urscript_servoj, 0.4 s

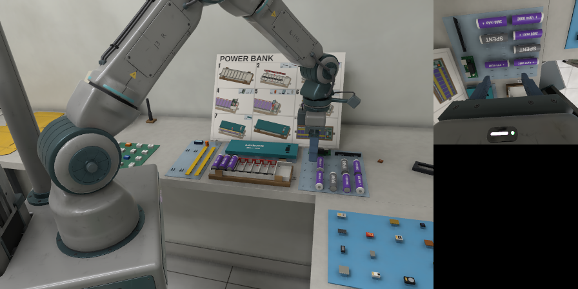R joints -27 43 -10 92 9 47 40, 588 190 67, 0 0 -100, -46 -89 0, 69. Torso joints 525. Base. Camera 221 -528 501, 13 88 -46, 98 -19 -8
servoj([-0.4668, 0.7493, -0.1765, 1.5994, 0.1642, 0.8116, 0.7047])
rq_move(95)
set_torso([0.525])
set_base([0.000, 0.000, 0.0000])

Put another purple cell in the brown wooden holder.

servoj([-0.3452, 0.9500, -0.1763, 1.2035, 0.1679, 1.0001, 0.6333])
set_base([0.000, 0.000, 0.0003])
